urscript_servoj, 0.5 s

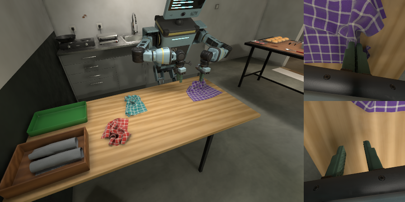R joints 109 41 -91 116 -96 85 -14, 435 -147 105, 1 5 -100, 100 0 1, 35. L joints 94 21 -77 100 -107 96 -15, 467 46 80, 0 -5 -100, -100 0 0, 2. Torso joints 424. Base. Camera 1365 -726 681, -76 27 -59, 36 93 -4
servoj([1.8964, 0.7167, -1.5871, 2.0301, -1.6733, 1.4750, -0.2517]) # right
rq_move(174) # right
servoj([1.6453, 0.3678, -1.3380, 1.7402, -1.8674, 1.6699, -0.2585]) # left
rq_move(250) # left
set_torso([0.424])
set_base([0.000, 0.000, 0.0000])

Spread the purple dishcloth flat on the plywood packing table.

servoj([1.5853, 0.3772, -1.3803, 1.7628, -1.9304, 1.6186, -0.2390]) # left
rq_move(253) # left
